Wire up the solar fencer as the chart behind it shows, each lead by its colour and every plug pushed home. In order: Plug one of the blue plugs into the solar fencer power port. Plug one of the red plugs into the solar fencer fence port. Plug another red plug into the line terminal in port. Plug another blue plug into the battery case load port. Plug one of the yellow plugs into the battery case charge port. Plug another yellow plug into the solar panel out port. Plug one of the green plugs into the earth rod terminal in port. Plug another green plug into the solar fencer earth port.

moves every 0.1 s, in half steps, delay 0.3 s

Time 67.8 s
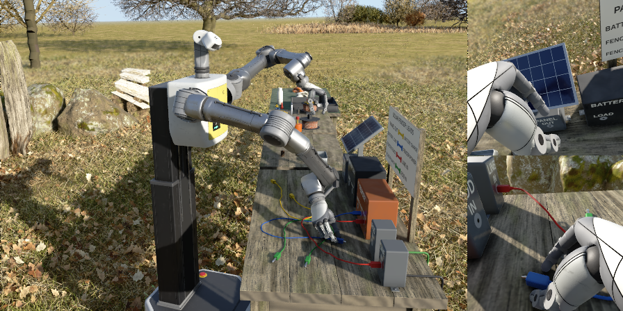C518 R591703625551582474455500411016t515529634i516574635m507547580r489543571e534598629 L600615774504597476402500482017t515473634i516426635m507453580r489456571e546557864

Rt500504500i500496500
Rt501504500i501495500
Rt501504500i501495500
Rt500501500i500499500
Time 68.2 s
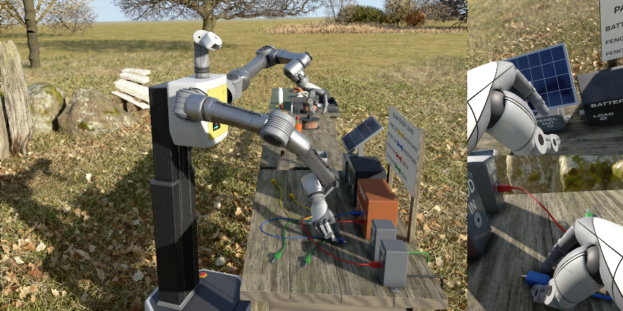C518 R591703625551582474455500411007t516535634i516569635m507547580r489543571e534598629 L600615774504597476402500482017t515473634i516426635m507453580r489456571e546557864

Rt502514495i502487495m500500498r500500499
Rt503528488i504474488m500500496r500500497
Rt505536482i507466482
R498494498t504534483m500500497r500500497
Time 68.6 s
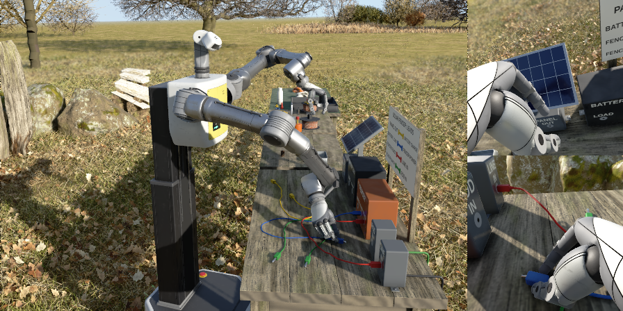C518 R590703625551582474455500411004t516537635i517566636m507547580r489543571e534598629 L600615774504597476402500482017t515473634i516426635m507453580r489456571e546557864

R498476498t504534483i497466482m500500497r500500497
R498452500t505534483i505466483m500500497r500500497
R498428502t505535483i506467483m500500497r500501497
R498414504t505534483m500500497r500501497
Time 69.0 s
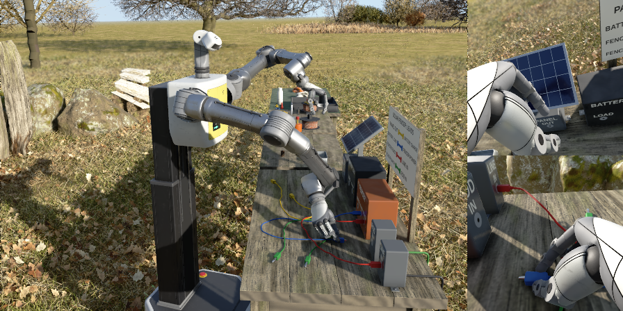C518 R591702625551582474455500411000t517539634i518565635m507547576r489543567e534597629 L600615774504597476402500482017t515473634i516426635m507453580r489456571e546557864

R501414522504498498500t505534483m500500497r500501497
R505426546508496495500t505534483m500500497r500501497
R509452576514494495500t505534483m500500497
R510478596518492493500t505534483i506466482m500501498r500501498
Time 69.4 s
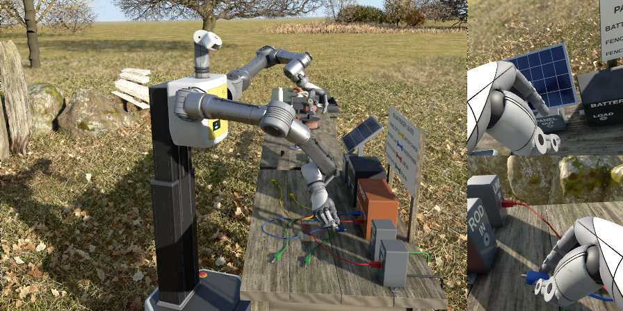C518 R591687626552582475455501411000t517540634i517565635m507548572r489544563e533584625 L600615774504597476402500482017t515473634i516426635m507453580r489456571e546557864

R513494603520492493500t505534483m500501498r500502499e520500533
R513498605520492493500t505534483
R513500603520492493500t505534483
R513502603520492493500t505534483
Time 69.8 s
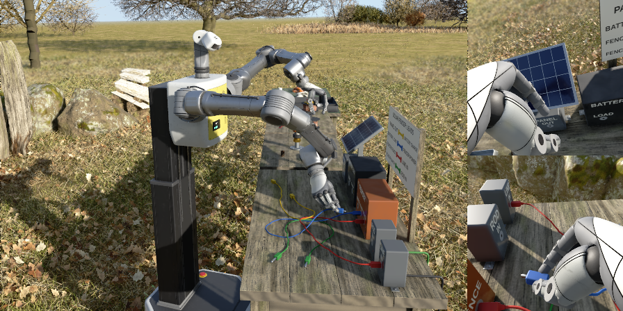C518 R593679644556581486460512409001t517540634i518565635m507548568r489546560e535579629 L600615774504597476402500482017t515473634i516426635m507453580r489456571e546557864

R513500603522490493500t505534483
R513500605522490493500t505534483
R513500605522492493500t505534483
R513500605522492493500t505534483
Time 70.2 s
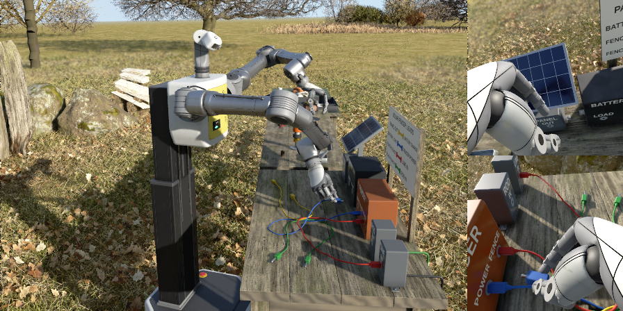C518 R597679668561579501466527410001t517540634i518565635m507549567r489547560e539582637 L600615774504597476402500482017t515473634i516426635m507453580r489456571e546557864

R513500603520490495500t505534483
R511500604520490495500t505534483
R511500604522490495500t505534483
R513500603522490495500t505534483
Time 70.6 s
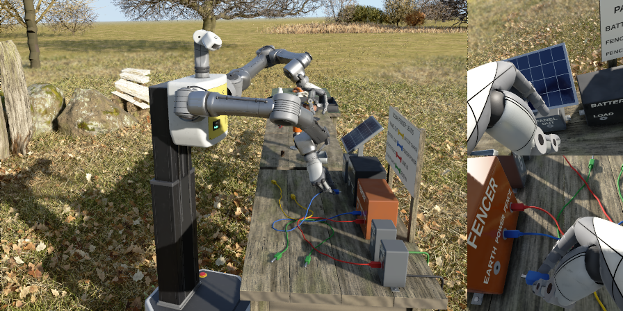C518 R601679691564575517473542414001t517540634i518565635m507549567r489547560e543586646 L600615774504597476402500482017t515473634i516426635m507453580r489456571e546557864

R515500603522492495500t505534483
R515502603522492495500t505534483
R515504601522490495500t505534483
R518508595520490495500t505534483
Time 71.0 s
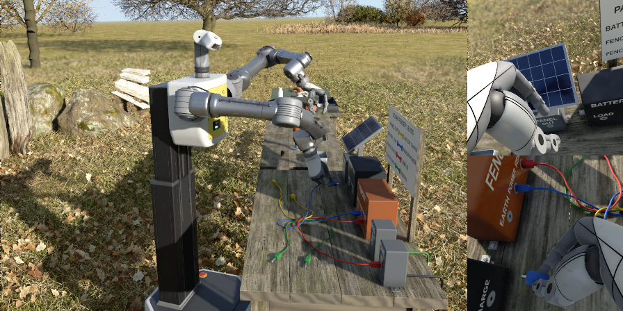C518 R604679715565569532480555419001t517540634i518565635m507549567r489547560e546591656 L600615774504597476402500482017t515473634i516426635m507453580r489456571e546557864

R529520574516494497500t505534483
R539532552512496497500t505534483
R544540525508496497500t505534483
R540540505t505534483
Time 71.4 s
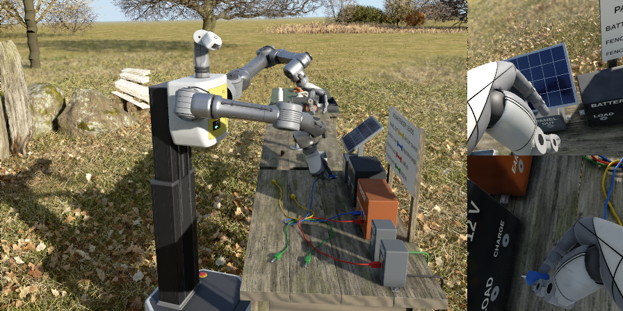C518 R608681737564562545487567427001t517540634i518565635m507549567r489547560e547598667 L600615774504597476402500482017t515473634i516426635m507453580r489456571e546557864

R534534494t505534483
R524526492t505534483
R514514493t505534483
Rt505534483
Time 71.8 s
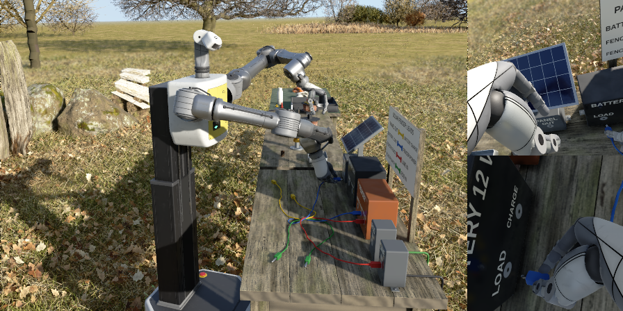C518 R618689742564559549488570430001t517540634i518565635m507549567r489547560e546607673 L600615774504597476402500482017t515473634i516426635m507453580r489456571e546557864

Rt506534483
Rt506534483
Rt506534483
Rt506534483
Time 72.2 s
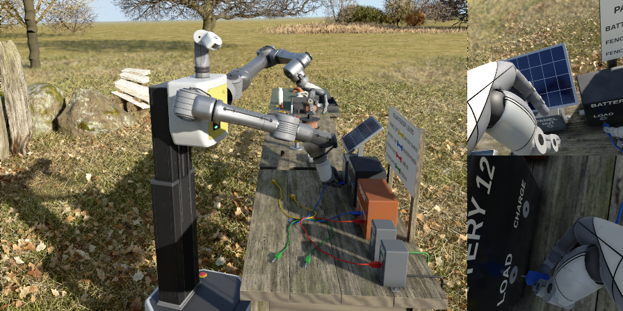C518 R621692742564559549489570430001t517540634i518565635m507549567r489547560e545608675 L600615774504597476402500482017t515473634i516426635m507453580r489456571e546557864

Rt506534483
R496496498
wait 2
R498498498
hold
R500498500500502500500
R504496502502504500500
R508496501502504498500
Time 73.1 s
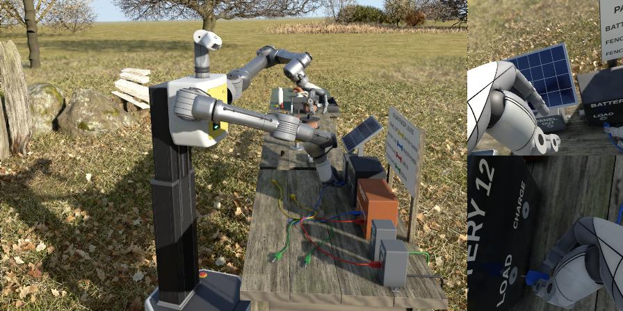C518 R621692741564559549489570430001t517540634i518565635m507549567r489547560e545608674 L600615774504597476402500482017t515473634i516426635m507453580r489456571e546557864

R512498499500502498500
R512498497e497514512
R512498497e495522508
R512498497
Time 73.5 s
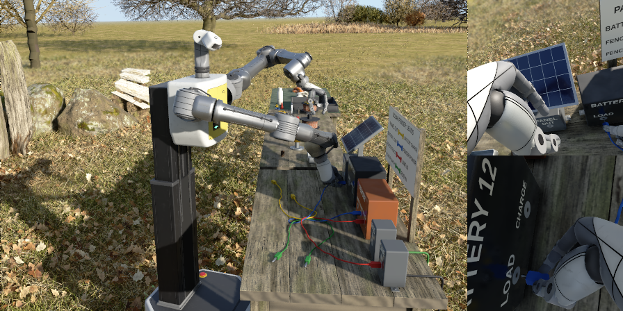C518 R622692742565559548488571431001t517540634i518565635m507549567r489547560e545609676 L600615774504597476402500482017t515473634i516426635m507453580r489456571e546557864

R514498497
R518500497
R522500497
R520500497
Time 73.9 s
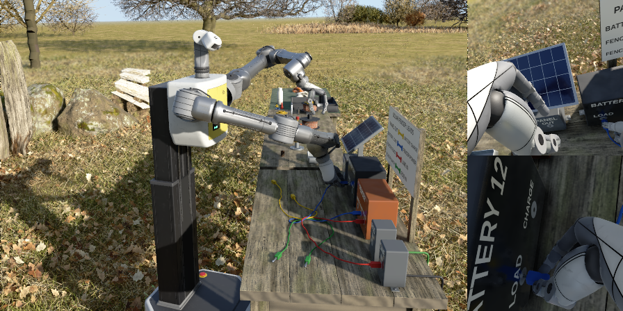C518 R625692742565559548487571430001t517540634i518565635m507549567r489547560e545611677 L600614774504597476402500482017t515473634i516426635m507453580r489456571e546557864

R514500497t504534483
Rt504534483
Rt504534483
Rt504534483
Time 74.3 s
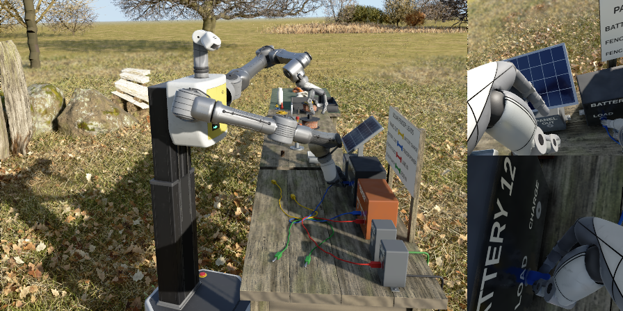C518 R626692741565559548487571430001t517540634i517565635m507549567r489547560e545612678 L599614774505597476402500482017t515473634i516426635m507453580r489456571e546557864

R508500497t504534483
R498498498t504534483
R494498498t504534483
Rt504534483
Rt504534483
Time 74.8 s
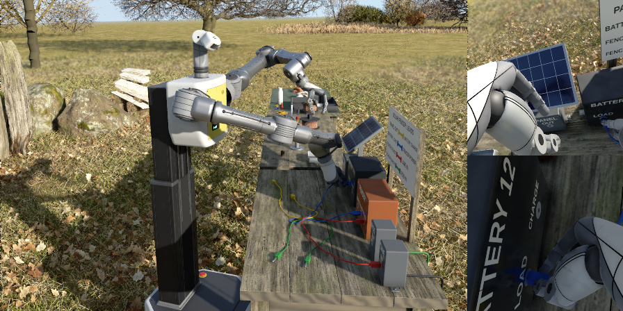C518 R626692741565559548488571430001t517540634i518565635m507549567r489547560e545611678 L600615774504597476402500482017t515473634i516426635m507453580r489456571e546557864

Rt504534483
Rt504534483
Rt502518493i503482493
R498498498t500499500i500499500
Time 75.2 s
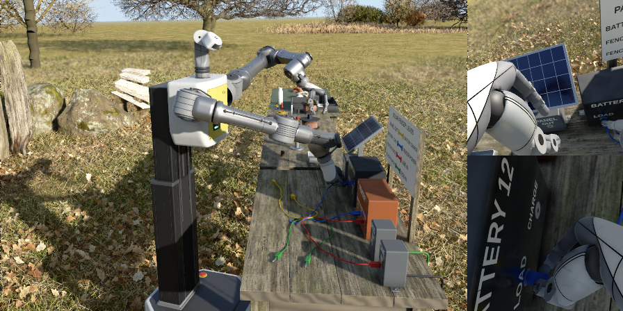C518 R626692741565559548488571430001t517540634i518565635m507549567r489547560e545611677 L600615774504597476402500482017t515473634i516426635m507453580r489456571e546557864

Ri499500500
Ri499501500
Rt500501500
Rt500500499i500501500
Rt499496500i500505500m500500501
Rt499489500i500509500m500500502r500498505
Ri499507500m500499508r500499505
Rt499495500i499503500m500500506r500499506
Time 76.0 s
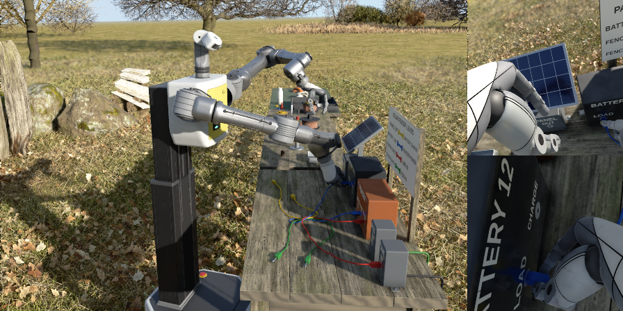C518 R626692741565559548488571430007t516536634i517569635m507549568r489547560e545611677 L600615774504597476402500482017t515473634i516426635m507453580r489456571e546557864

Ri499499500m500500507r500499505
Rm500500502r500499505
Rm500500502r500498504
Ri500499500m500500502
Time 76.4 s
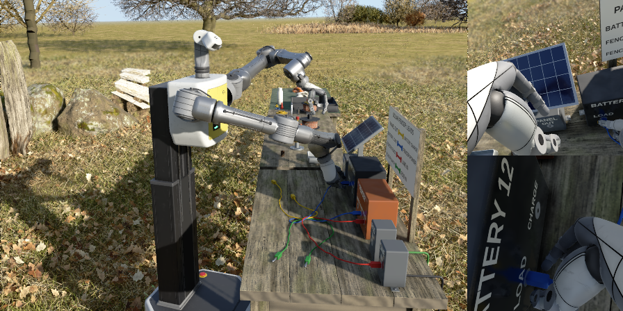C518 R626692741565559548488571430018t515527634i516575635m507548575r489545567e545611677 L600615774504597476402500482017t515473634i516426635m507453580r489456571e546557864

hold
Rm500500502
Rm500500502
R490490493
R477480483
R462468472500498500500
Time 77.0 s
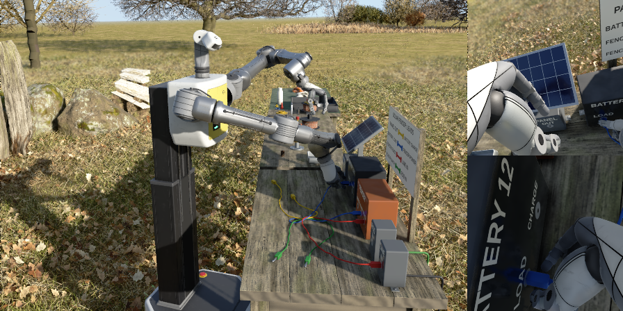C518 R626692741565559548488571430017t515528634i516574636m507548578r489543571e545611677 L600615774504597476402500482017t515473634i516426635m507453580r489456571e546557864

R452460465498496500500
R450462465494488500500
R452474473490478503500
R459484479488470503500
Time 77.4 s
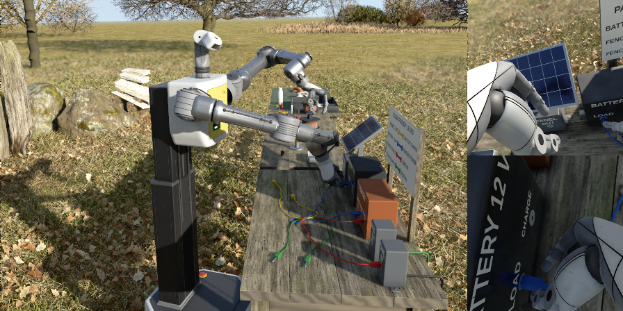C518 R620687737565559548488571430017t515528634i516574635m507547580r489543571e545606667 L600615774504597476402500482017t515473634i516426635m507453580r489456571e546557864

R465492484486466501500
R469494488486464499500
R471494488486464499500
R471496486486466497500
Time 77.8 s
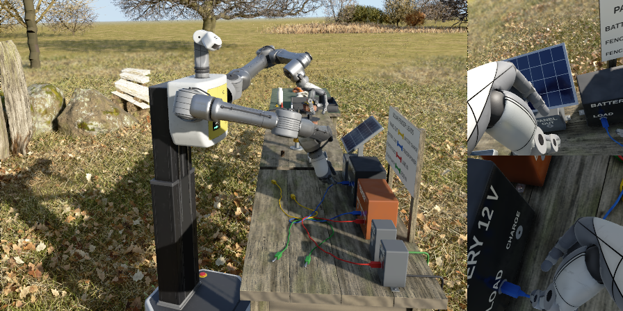C518 R611683732556563554500565424017t515528634i516574635m507547580r489543571e545599657 L600615774504597476402500482017t515473634i516426635m507453580r489456571e546557864

R469496488486466497500
R469496488486466495500
R469496490488466495500
R469496488488466495500
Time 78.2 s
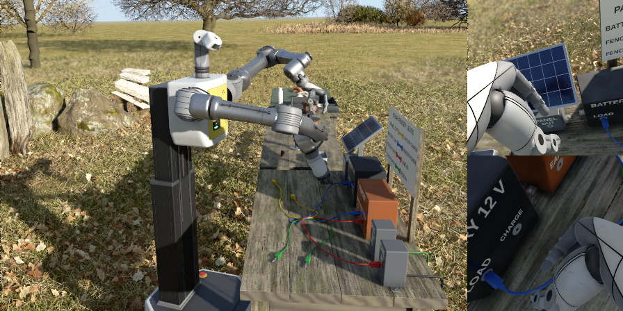C518 R604683730542568560522556420017t515528634i516574635m507547580r489543571e544595652 L600615774504597476402500482017t515473634i516426635m507453580r489456571e546557864

R469496490488466493500
R469496490488466493500
R469496490489466491500
R469496488489466491500
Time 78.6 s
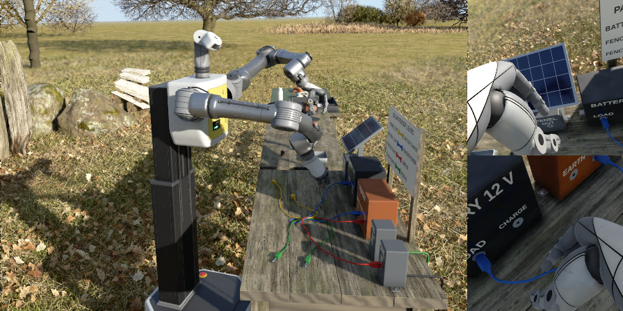C518 R598682728529573562544547424017t515528634i516574635m507547580r489543571e543590648 L600615774504597476402500482017t515473634i516426635m507453580r489456571e546557864

R469496488489466491500
R469496490491464491500
R469496490491466489500
R469496490493466488500
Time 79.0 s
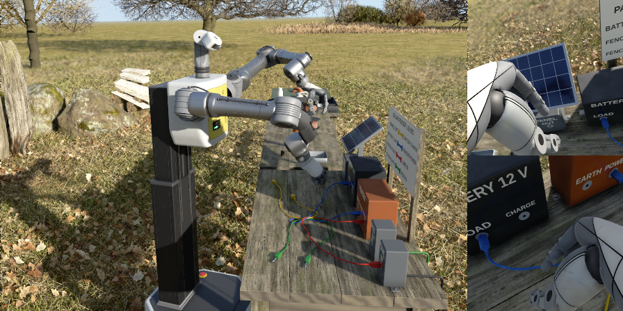C518 R591682726518576562565537434017t515528634i516574635m507547580r489543571e542586644 L600615774504597476402500482017t515473634i516426635m507453580r489456571e546557864

R469498488493466488500
R469496490493466486500e493484484
R469496490495466486500
R467496490495466486500
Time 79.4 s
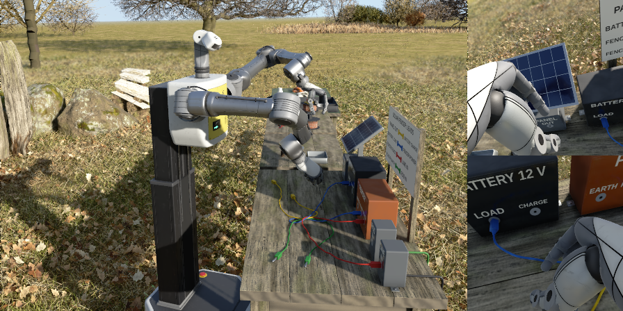C518 R585682723509579561583528451017t515528634i516574635m507547580r489543571e540583639 L600615774504597476402500482017t515473634i516426635m507453580r489456571e546557864

R467498488497466486500
R467498488497466486500
R469498490499466486500e479514461
R469498490499466486500e475524454
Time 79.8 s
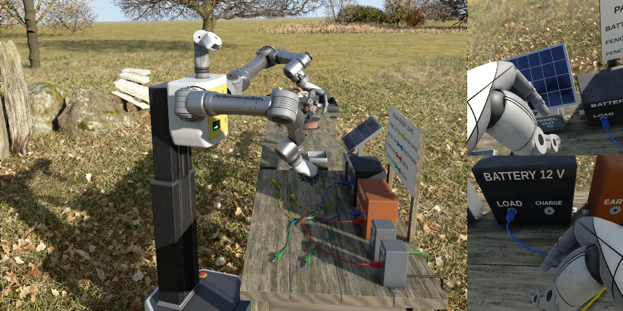C518 R578681722502581558595517474017t515528634i516574635m507547580r489543571e538581634 L600615774504597476402500482017t515473634i516426635m507453580r489456571e546557864

R469502488501466486500e471526454
R471518490501470488500e471542458
R480542493501478492500e472572468
R486556495502486494500e474582478
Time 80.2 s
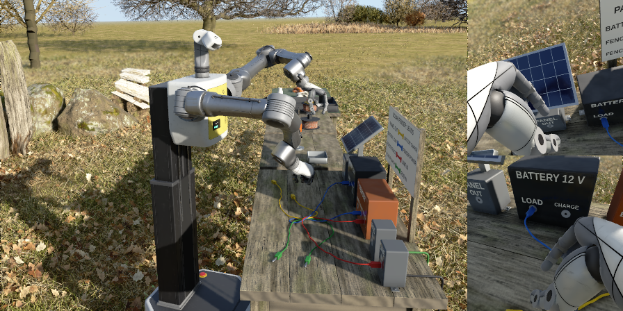C518 R572682719496582557600506499017t515528634i516574635m507547580r489543571e532585625 L600615774504597476402500482017t515473634i516426635m507453580r489456571e546557864

R494550496e479568485
R498532498e486548493
hold
hold
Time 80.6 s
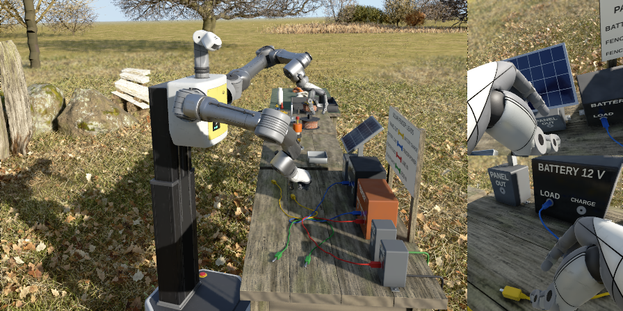C518 R568691718492582556599500514017t515528634i516574635m507547580r489543571e527599619 L600615774504597476402500482017t515473634i516426635m507453580r489456571e546557864

R496498498
hold
hold
R497508510e500518506
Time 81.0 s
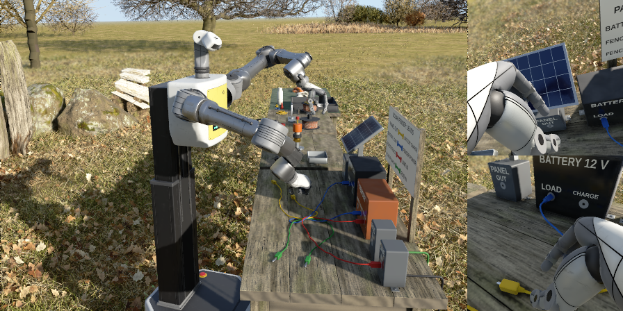C518 R568693718492582557599500514017t515528634i516574635m507547580r489543571e526602619 L600615774504597476402500482017t515473634i516426635m507453580r489456571e546557864

R495516522e499536510
R494522530500498500500e497546512
R492522533e495552514
R492524533e491556515
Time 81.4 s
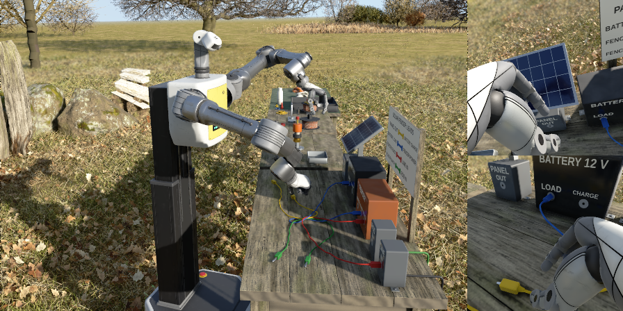C518 R568695720492582557599500513017t515528634i516574635m507547580r489543571e525606620 L600615774504597476402500482017t515473634i516426635m507453580r489456571e546557864

R492524533e491554517
R494520526502500500500e493544516
R495514520e495532512
R497506510e497518508
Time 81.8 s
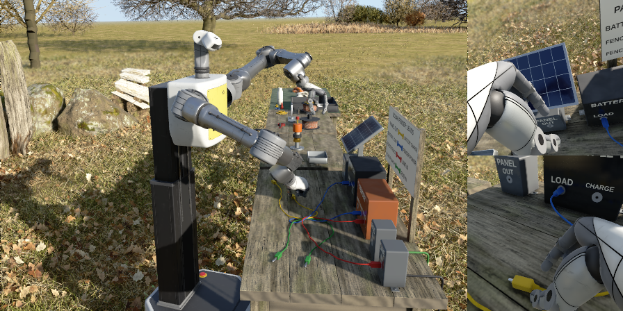C518 R567700727491582556599500514017t515528634i516574635m507547580r489543571e524617623 L600614774504597476402500482017t515473634i516426635m507453580r489456571e546557864

Re500506504
hold
hold
R498498500t500501500i500498500
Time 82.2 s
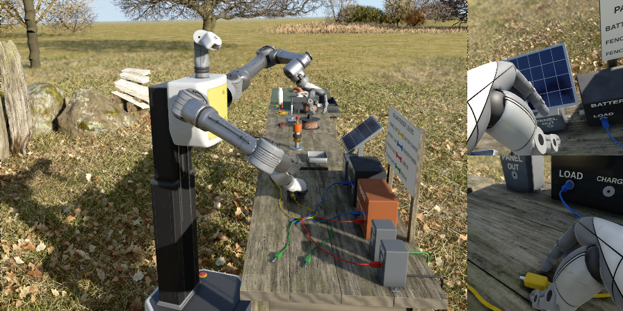C518 R566703730491582557599501515017t515528634i516574635m507547580r489543571e523622624 L600615774504597476402500482017t515473634i516426635m507453580r489456571e546557864

Rt501504500i500495500
Ri500495500
Rt500504500i500494500
Rt500503500i500494500
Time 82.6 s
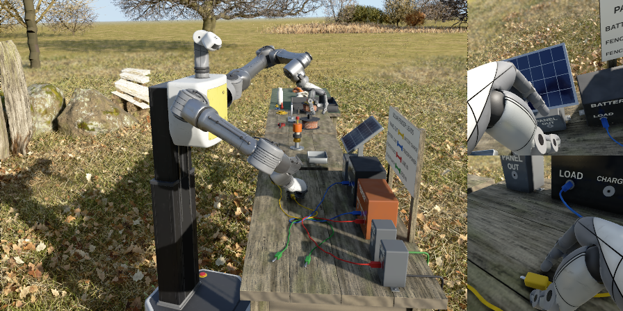C518 R566703731491582557599500515015t515529634i516572636m507547580r489543571e523622624 L600615774504597476402500482017t515473634i516426635m507453580r489456571e546557864

Rt500503500i500494500
Rt501503500i501494500
Rt501503501i501494500
Rt500505499i501493498
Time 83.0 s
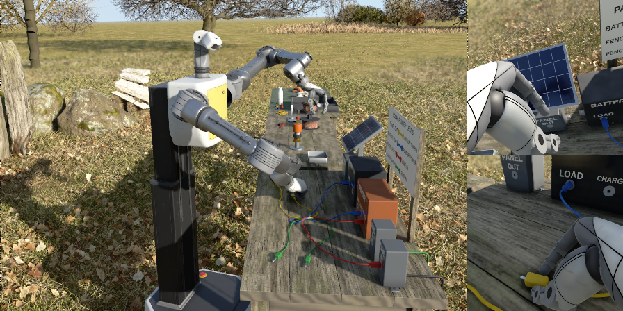C518 R566703731491582557599500515007t516533634i517565636m507548580r489543571e523622624 L600615774504597476402500482017t515473634i516426635m507453580r489456571e546557864

Rt502519493i504480491m500499498r500501498
Rt504532485i507468483m500500496r500500497
Rt504536483i506466481r500500497
R498494498t505536483i506466481m500500497r500500497
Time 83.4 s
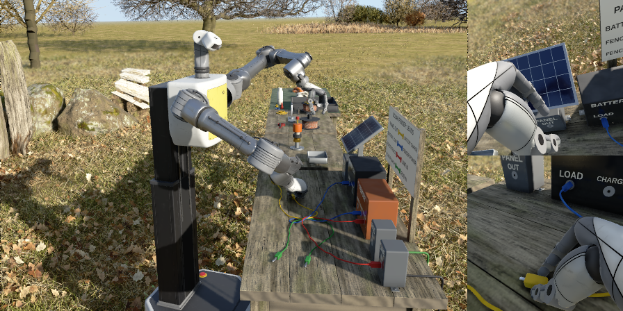C518 R566703731491582557599500515004t516534634i518561636m507547579r489544571e523622624 L600615774504597476402500482017t515473634i516426635m507453580r489456571e546557864

R498476498t504536483m500500497r500500497e498494494
R498452498t504536483m500500497r500500497e497484486
R498430498t504535483m500500497r500501497e505464486
R498414500t504535483m500500497r500501497
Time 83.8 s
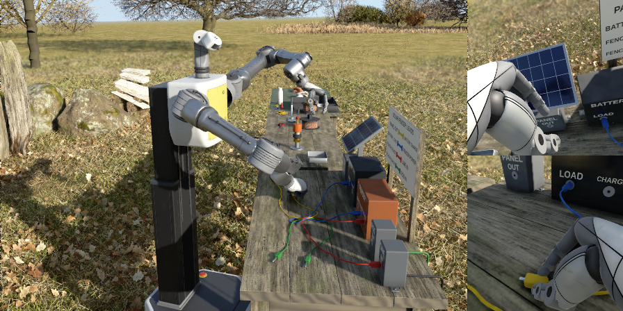C518 R566701730491582557599500515002t516536634i517561635m507547575r489544567e523621624 L600615774504597476402500482017t515473634i516426635m507453580r489456571e546557864

R504412498500510502500t504535484m500500497r500501497
R512422495500520504500t504535484m500500497r500501497
R518452493501528508500t504535484m500501497
R519480491501534508500t504535483r500501499
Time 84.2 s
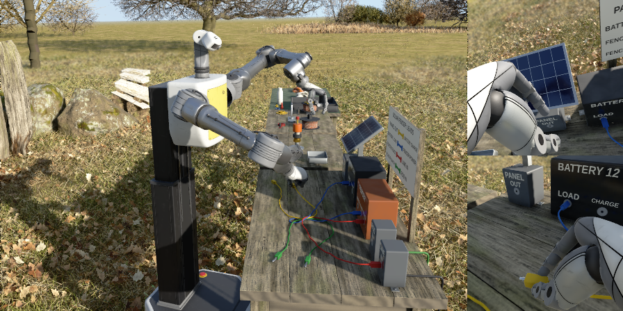C518 R567685730493582557599501511003t516536633i517561635m507548571r489545563e523613620 L600615774504597476402500482017t515473634i516426635m507453580r489456571e546557864

R522496493501538508500t504535483r500501499
R524500492501538508500t504535483
R522500493501538508500t504535484
R522500493501538508500t504535484e516510527
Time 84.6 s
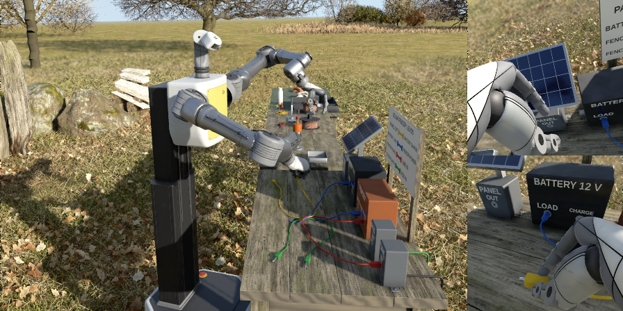C518 R572678728502582558599507487003t516536633i517561635m507549568r489546560e523615621 L600615774504597476402500482017t515473634i516426635m507453580r489456571e546557864

R522500493503538508500t504535484e518506529
R523500490503538508500t504535483e514514527
R524500492502538506500t504535483e510522529
R522500493504538506500t504535484e510522531
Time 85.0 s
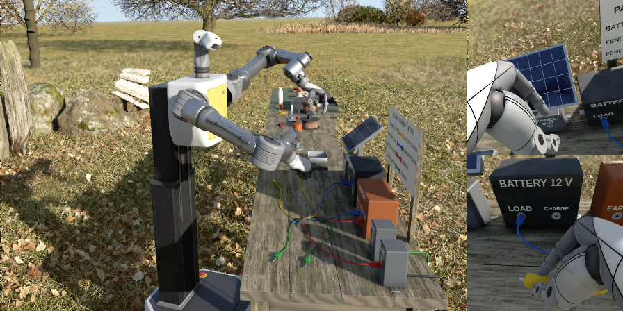C518 R578679727513581557591513461003t516536633i517561635m507549568r489546560e525619626 L600615774504597476402500482017t515473634i516426635m507453580r489456571e546557864

R522500493504538506500t504535484
R522498493504538506500t505535483
R522498493504538506500t505535483
R522500493506538506500t505535483
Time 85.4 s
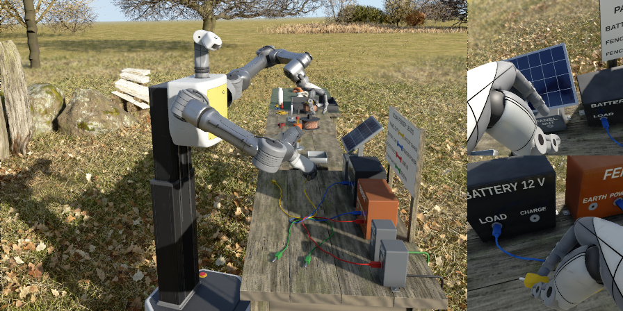C518 R584679725524580554576520438003t516536633i517561635m507549568r489546560e527623631 L600615774504597476402500482017t515473634i516426635m507453580r489456571e546557864

R524500492506538506500t505535484
R524500492506538506500t505535484
R522498493506538504500t505535484e518494535
R522498493506538504500t505535483e528472532
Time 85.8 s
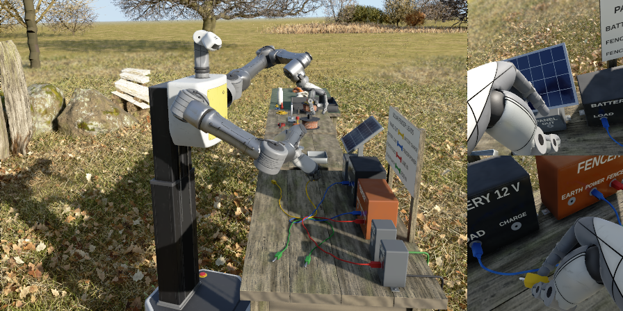C518 R590679723535579550554526420003t516536633i517561635m507549568r489546560e529627638 L600615774504597476402500482017t515473634i516426635m507453580r489456571e546557864

R522498493508538503500t505535483e532460532
R524500494508536501500t505535483e528470532
R524498492508536501500t505535484e524474535
R522498493508538501500t505535484e526466536
